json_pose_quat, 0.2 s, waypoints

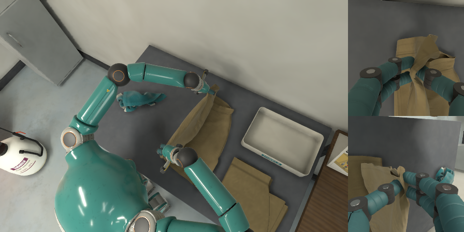R 305 -51 226, -14 54 -83, -19 81 56, 0, tips 0 -12 145, 12 3 146, -12 3 146. L 694 54 138, 44 -2 -90, 19 -98 11, 0, tips 0 21 143, 12 4 145, -12 3 143. Base. Camera 248 -315 1170, 20 34 -92, 72 -69 -10
{"right": {"position": [0.305, -0.051, 0.226], "rotation": [0.039, 0.112, -0.950, -0.288], "gripper": 0.000, "thumb": [0.000, -0.012, 0.145], "index": [0.012, 0.003, 0.146], "middle": [-0.012, 0.003, 0.146]}, "left": {"position": [0.694, 0.054, 0.138], "rotation": [0.035, 0.969, 0.105, 0.221], "gripper": 0.000, "thumb": [0.000, 0.021, 0.143], "index": [0.012, 0.004, 0.145], "middle": [-0.012, 0.003, 0.143]}, "base": [0.000, 0.000, 0.000]}

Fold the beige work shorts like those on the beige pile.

{"right": {"position": [0.296, -0.014, 0.231], "rotation": [0.038, 0.111, -0.951, -0.285], "thumb": [0.000, 0.017, 0.127], "index": [0.012, -0.019, 0.133], "middle": [-0.012, -0.019, 0.133]}, "left": {"position": [0.689, 0.083, 0.136], "rotation": [0.042, 0.968, 0.103, 0.226], "thumb": [0.000, -0.004, 0.131], "index": [0.012, 0.023, 0.132], "middle": [-0.012, 0.020, 0.133]}}
